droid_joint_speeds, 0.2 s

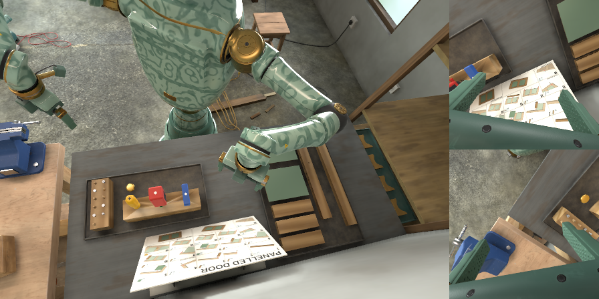R joints 116 38 -108 101 -105 99 -149, 468 -180 302, 0 0 -100, 3 100 0, 110. L joints 68 79 -47 119 144 -135 89, 363 398 308, 0 0 -100, 0 100 0, 110. Torso joints 392. Base. Camera 613 399 961, -42 -11 -90, -46 88 11

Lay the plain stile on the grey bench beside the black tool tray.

[0.00, -0.03, 0.00, -0.02, 0.00, 0.01, 0.03, 0.00, -0.02, 0.02, 0.01, -0.02, -0.01, 0.02, -0.05, 0.00, 0.000, 0.000, 0.000, 0.00]
